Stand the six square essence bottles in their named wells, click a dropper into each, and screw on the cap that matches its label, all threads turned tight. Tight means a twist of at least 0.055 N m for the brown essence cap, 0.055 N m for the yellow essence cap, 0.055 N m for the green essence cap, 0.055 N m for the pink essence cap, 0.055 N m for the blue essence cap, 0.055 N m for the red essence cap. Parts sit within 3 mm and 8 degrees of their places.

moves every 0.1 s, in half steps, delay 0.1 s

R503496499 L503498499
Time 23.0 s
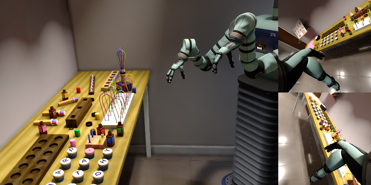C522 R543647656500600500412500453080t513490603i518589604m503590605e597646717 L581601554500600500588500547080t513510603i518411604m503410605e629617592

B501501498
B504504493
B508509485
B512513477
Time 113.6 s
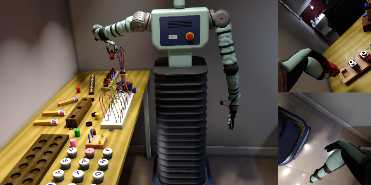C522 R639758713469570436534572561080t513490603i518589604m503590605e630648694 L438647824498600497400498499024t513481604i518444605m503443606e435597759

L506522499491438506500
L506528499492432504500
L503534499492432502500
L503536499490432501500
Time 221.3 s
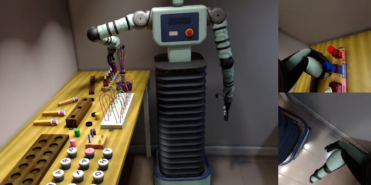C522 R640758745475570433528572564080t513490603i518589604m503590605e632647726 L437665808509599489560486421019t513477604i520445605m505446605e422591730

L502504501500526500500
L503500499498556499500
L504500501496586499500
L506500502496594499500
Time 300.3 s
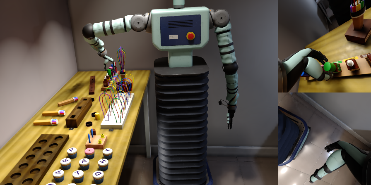C522 R638758715473570434530572563080t513490603i518589604m503590605e630647697 L433665779483598490413480456035t513484604i520437605m505437605e419582714

L502498501500404500500
L502498501500410500500
L503496499500416500500e502460508
L506496499501420498500e500502478
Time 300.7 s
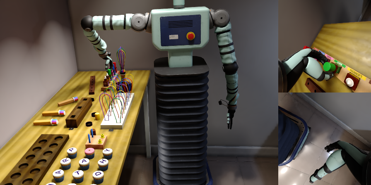C522 R638758715473570434530572563080t513490603i518589604m503590605e630647697 L433666778494598480471479407035t513484604i520437605m505437605e418568713

L503496499500420500500
L496496499500410500500e500554460
L494496501502400501500
L496498499501394503500
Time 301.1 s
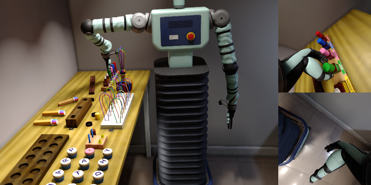C522 R638758715473570434530571563080t513490603i518589604m503590605e630647696 L434666778507598480527479406035t513484604i520437605m505437605e418575707

L500502500501398503500
L502500501502434501500
L502498501500476500500
hold
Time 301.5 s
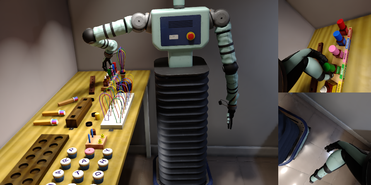C522 R638758715473570434530572563080t513490603i518589604m503590605e630647697 L433666779516598488576480438035t513484604i520437605m505437605e420588705

hold
hold
hold
L502500501t500495500i500505500m500505500
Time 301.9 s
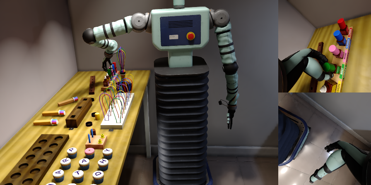C522 R638758715473570434530572563080t513490603i518589604m503590605e630647697 L433666778516598488575480437035t513484604i520437605m505437605e420588705

L502502501500502500500
L503502499500506500500i500505500m500505500
L503498499500512500500t500497500i500505500m500505500
L502496501500524500500t500497500i500505500m500505500
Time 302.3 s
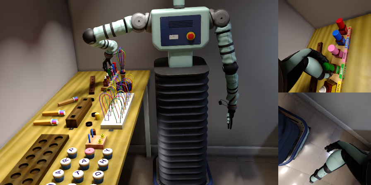C522 R638758715473570434530572563080t513490603i518589604m503590605e630647697 L434667778515598487573480435025t513480604i520442605m505442605e420588705

L502498501500542500500t500497500
L502498501500568500500i499501499m500501499
L504498501500590500500t500492498i499503499m500503498
L504498501500598500500t501487497i499505499m500505498
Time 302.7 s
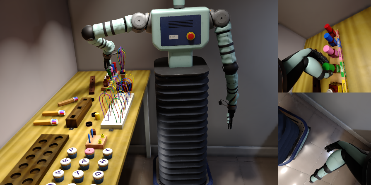C522 R638758715473570434530572563080t513490603i518589604m503590605e630647697 L434667779509598482541480411022t513479605i520445605m505445605e419583705

L504498501500596500500t501487496i499506498
L504498501500590500500t501487497i499507498m500507498
L502496501500584500500e502494516
L500496500500584500500e499538487
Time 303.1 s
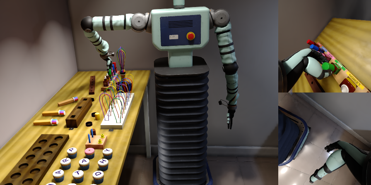C522 R638758715473570434530572563080t513490603i518589604m503590605e630647697 L434667779493598481466480408019t513477604i520446605m505445605e418572712

L504498498500594500500t500488497
L505498496500602500500
L504498498500602500500
L503498499500602500500
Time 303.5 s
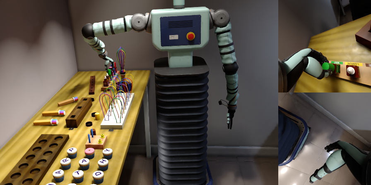C522 R638758715473570434530571563080t513490603i518589604m503590605e630647696 L434667778482598491413480456019t513477604i520446605m505445605e419584711

L503498499500604500500
L501496498499602502500
L502498497499602502500
L502498497499602502500
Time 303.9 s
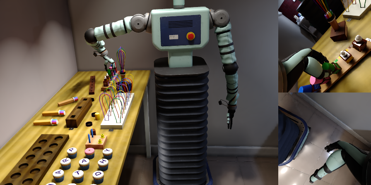C522 R638758715473570434530572563080t513490603i518589604m503590605e630647696 L434667779482598507407481531019t513477604i520446605m505445605e421592720

L499498497501602503500
L499498497501602503500
L497498498501602503500
L498498499501582503500
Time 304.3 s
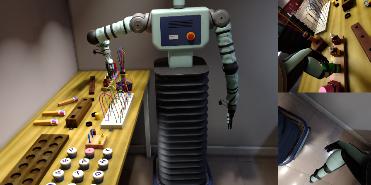C522 R638758715473570434530572563080t513490603i518589604m503590605e630647696 L434667778490598517447480583019t514477604i520446605m505445605e422594725

L500498500499540502500
L500496500499510502500t495487496
hold
hold
Lt496493498i500504499m500503499
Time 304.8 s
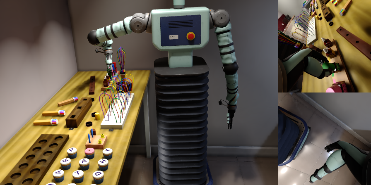C522 R638758715473570434530572563080t513490603i518589604m503590605e630647696 L434667778495598519472481594019t517477604i520445605m505446605e423595727

Lt500499500i500501500m500501500
Lt500501500i500499500m500499500
Lt500502500i500499500m500498500
Lt499502500i500498500m500497500
Lt499503500i500498500m500497500
Lt498507500i500492500m500491500
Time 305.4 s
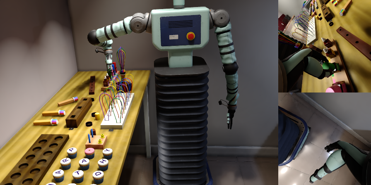C522 R638758715473570434530572563080t513490603i518589604m503590605e630647696 L434667778495598519472480594024t517479605i520442605m504443605e423595727

Lt497512500i500487500m501487500
Lt497512500i500488500m501488500
Lt497508500
hold
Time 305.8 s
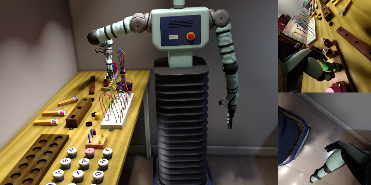C522 R638758715473570434530572563080t513490603i518589604m503590605e630647696 L434667778495598519472480594048t514491605i520430606m505430605e423595727

hold
Lm500499500
hold
L501494498
L501490498
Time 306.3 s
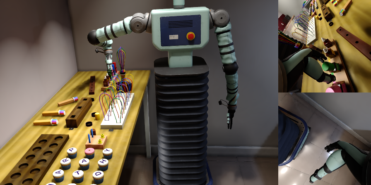C522 R638758715473570434530572563080t513490603i518589604m503590605e630647696 L434667778495598519472480594052t513493605i520428606m505428605e423594727

L503486499
L503478499
L502472501500498500500
L500470500500492500500
